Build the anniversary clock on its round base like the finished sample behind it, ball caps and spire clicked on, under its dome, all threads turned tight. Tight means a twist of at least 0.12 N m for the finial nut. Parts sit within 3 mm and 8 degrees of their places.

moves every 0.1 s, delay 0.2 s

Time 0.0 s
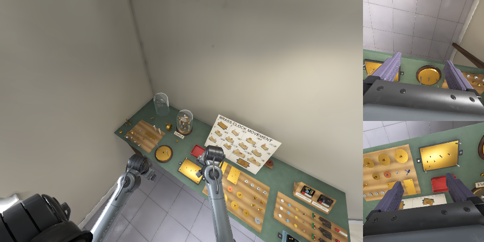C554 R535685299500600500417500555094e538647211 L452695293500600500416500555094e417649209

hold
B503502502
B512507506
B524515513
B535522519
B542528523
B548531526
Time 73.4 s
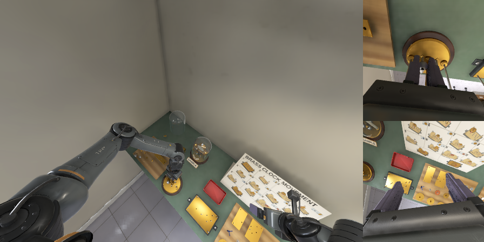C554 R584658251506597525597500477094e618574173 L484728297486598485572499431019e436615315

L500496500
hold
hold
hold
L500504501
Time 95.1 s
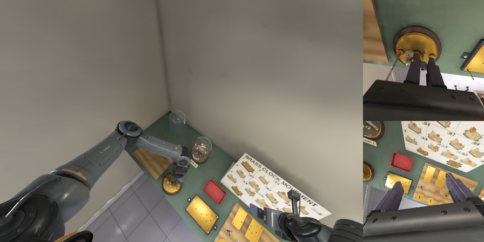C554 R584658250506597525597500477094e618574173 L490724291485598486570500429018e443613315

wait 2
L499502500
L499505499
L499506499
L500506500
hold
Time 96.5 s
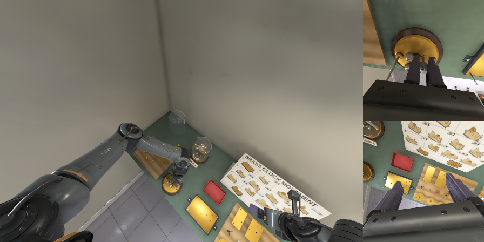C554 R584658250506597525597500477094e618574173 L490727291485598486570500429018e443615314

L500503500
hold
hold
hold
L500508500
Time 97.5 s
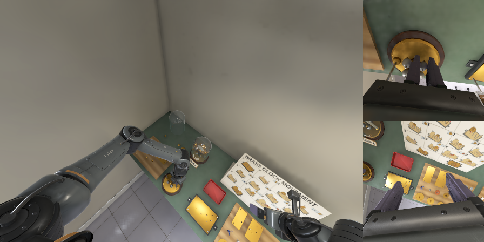C554 R584658250506597525597500477094e618574173 L490733291485598486570501429018e445617312

L500501500500501500510
L500501500500500500506
L500500500500500500500
hold
hold
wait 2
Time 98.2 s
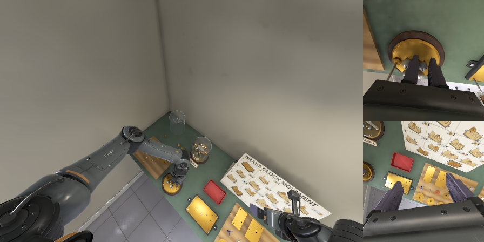C554 R584658250506597525597500477094e618574173 L490733291485598486570501428024e445617312

hold
L500488500
L500475500
L500465501
L500461500
L499458501
L495459504501500499500
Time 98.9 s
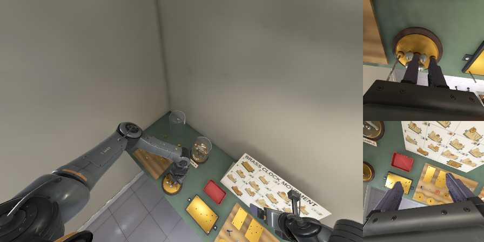C554 R584658250506597525597500477094e618574173 L490723291485598487570501428024e442613315

L478471516502499498500
L460486529503499497500e452478509
L451498536503499497500
L451506536503499496500
L452512535503499496500
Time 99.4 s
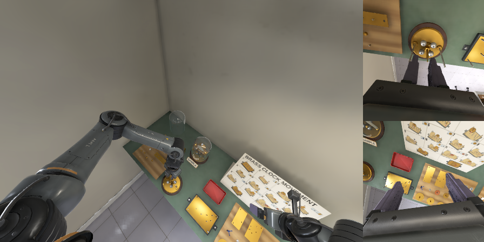C554 R584658250506597525597500477094e618574173 L481706298488599490570501429024e427602321

L452516535504499497500
L454521535504499497500
L456526533503499496500
L461533529503499496500
L469537523503500497500
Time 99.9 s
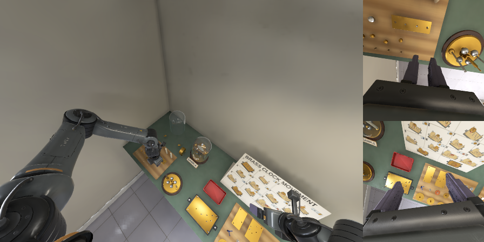C554 R584658250506597525597500477094e618574173 L455713318495600496572501430024e401597318

L482534513503500498500
L494526506e509511500
L499515501
hold
hold
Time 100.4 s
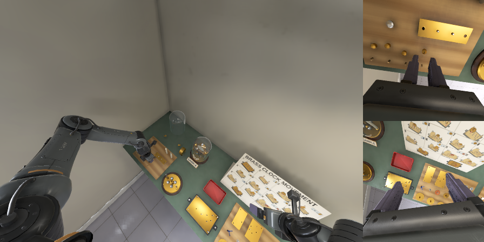C554 R584658250506597525597500477094e618574173 L441731328500600500572500431024e398601314

hold
L500510499
L500519498
L501520497
L501514500
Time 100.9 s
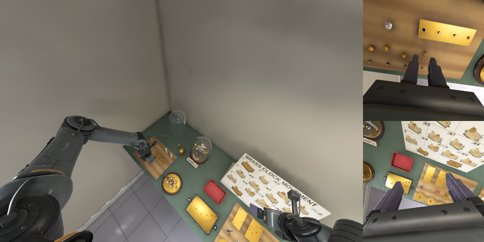C554 R584658251506597525597500477094e618574173 L441733328500600500572500431024e399603314

L500507501
hold
hold
L500500500500500500476
hold
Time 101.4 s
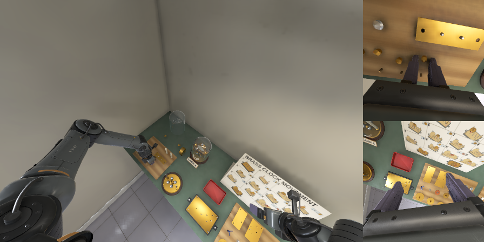C554 R584658250506597525597500477094e618574173 L441740328500600500572500431024e402607314

hold
hold
hold
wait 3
L502487497
L506474493
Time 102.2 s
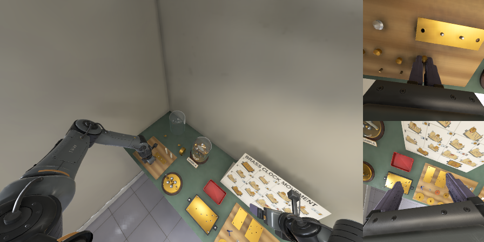C554 R584658250506597525597500477094e618574173 L441740328500600500572500431010e402607314

L515464484
L524459472499501500500
L531459464500502500500
L534461461
L536465459500501500500e515496508
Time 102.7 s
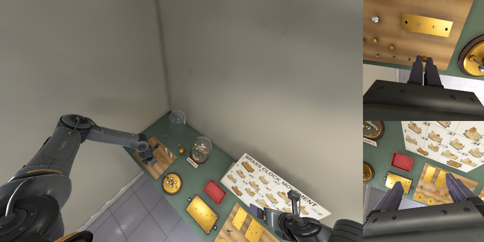C554 R584658250506597525597500477094e618574173 L449723318500600500571500430010e397600315

L538469457e525499511
L540479455500502500500
L539491456
L528513468
L514531484500501500500
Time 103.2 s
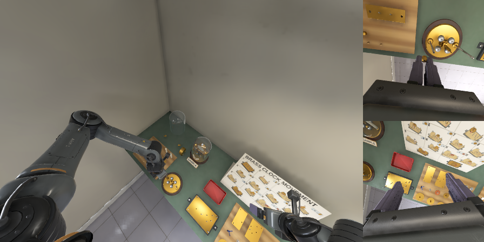C554 R584658250506597525597500477094e618574173 L469707295501600501569501428010e406599319

L503536494
L501531499
L500524501
L500517500
L499509500
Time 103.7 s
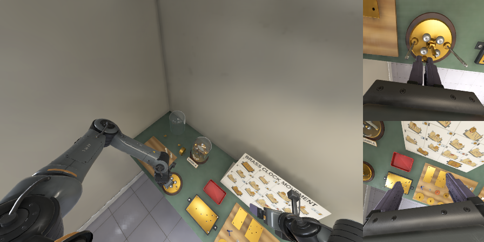C554 R584658250506597525597500477094e618574173 L475722288500600501569501427010e418610317

L500503500
hold
hold
hold
L500503500
L500507500500500499500
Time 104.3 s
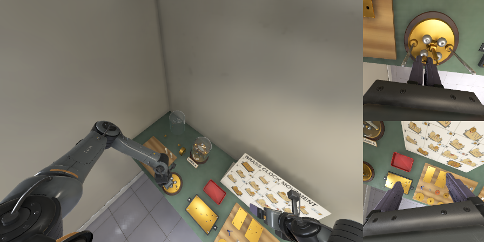C554 R584658250506597525597500477094e618574173 L475725288500600501569501427010e419613315

L500509500
L499508500
L500507500
L500507500
L501507500
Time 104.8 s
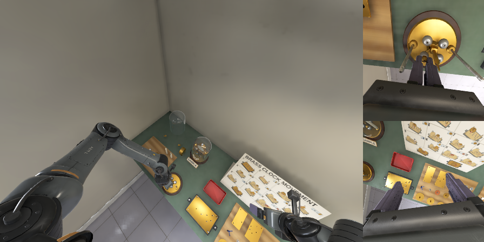C554 R584658250506597525597500477094e618574173 L475729288501600501569500427010e419614315

hold
L501506500
hold
L501505500
L501500500
L501495500
L500495500
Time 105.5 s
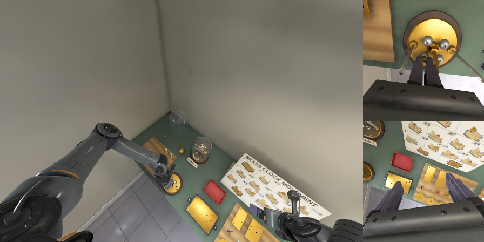C554 R584658251506597525597500477094e618574173 L475729289501600501569500427011e419614314

hold
hold
hold
L501501500
L501503500500500500510
L500502500500500500506
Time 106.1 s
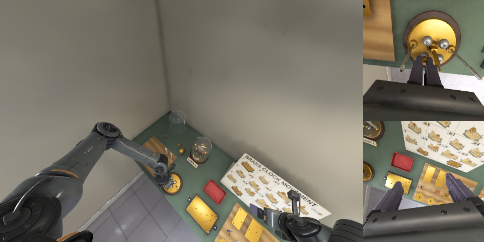C554 R584658250506597525597500477094e618574173 L475728288501600501569500427010e419614315

hold
hold
hold
hold
hold
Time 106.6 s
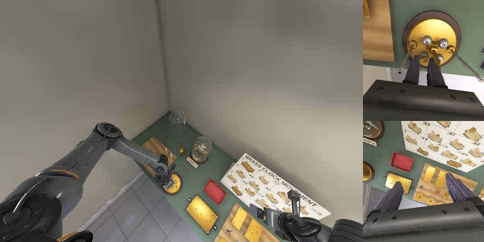C554 R584658250506597525597500477094e618574173 L475729288501600501569500427020e419614314

hold
L500489500
L500476500
L500467500e495483508
L498463500500500500509e494480509
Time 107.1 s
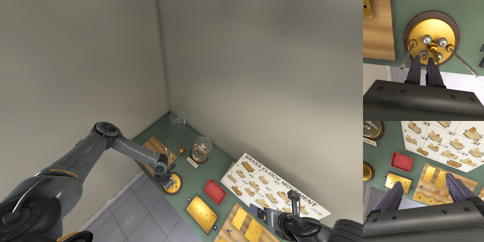C554 R584658250506597525597500477094e618574173 L475725288501600501569500427016e418613315

L494463505
L487467512
L476482524499499501500
L465499536
L459510541500499500500
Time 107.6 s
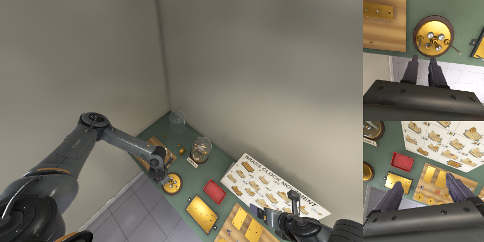C554 R584658250506597525597500477094e618574173 L471707292502600501569500428025e412603319

L458514541500498500500
L460517540
L461519540500499500500
L461521539500499500500
L462523538e494499497
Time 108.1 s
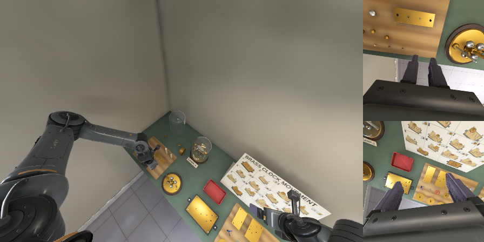C554 R584658250506597525597500477094e618574173 L449713314501600500571500429025e393595314

L465526536500499500500
L470528532500499500500
L481526519
L491521508
L498512502
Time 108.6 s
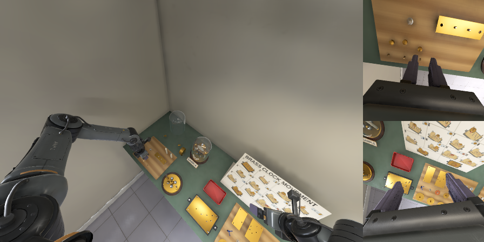C554 R584658250506597525597500477094e618574173 L430727333500600500572500431025e390597313

hold
hold
hold
L500511499
L500520498500499501500
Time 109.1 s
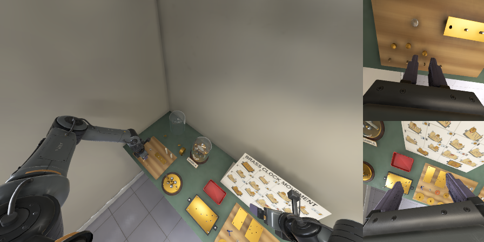C554 R584658250506597525597500477094e618574173 L429731334500600500572500431025e393600313

L501520497
L500514499500500500500
hold
L500502500
hold
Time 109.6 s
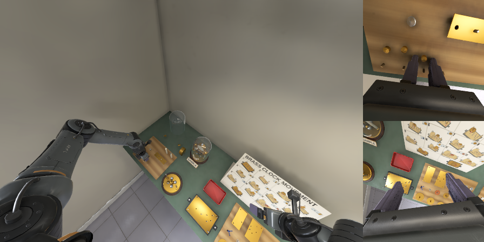C554 R584658250506597525597500477094e618574173 L429740334500600500572500431025e397605312

L500500500500500500474
hold
hold
hold
hold
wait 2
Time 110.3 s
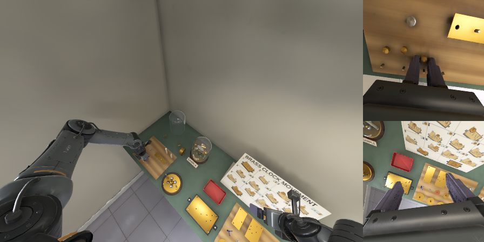C554 R584658250506597525597500477094e618574173 L429740334500600500572500431013e397606312

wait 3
L500489500
L502478499
L509470491
L520467480500501500500
L530466471
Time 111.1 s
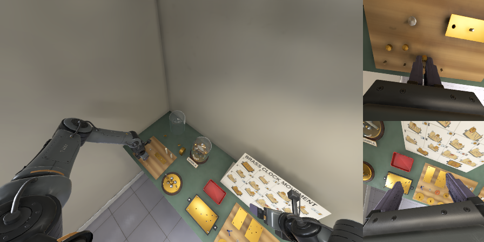C554 R584658251506597525597500477094e618574173 L430735334500600500572500431011e395602312

L536468465e500489504
L539471461499501500500e508495506
L540474460e513500507
L541476459500501500500e520504509
L542478459e527507510
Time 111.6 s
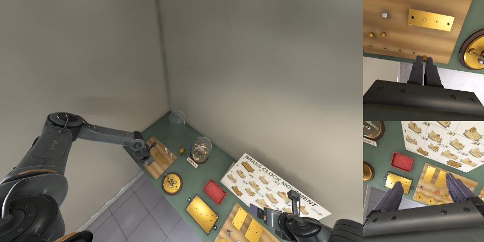C554 R584658250506597525597500477094e618574173 L446717317500600500571500430011e392595314

L543482458500501500500e534512510
L543486458e542514510
L543495457500501500500e548520507
L540506461e551523502
L527522473500501500500
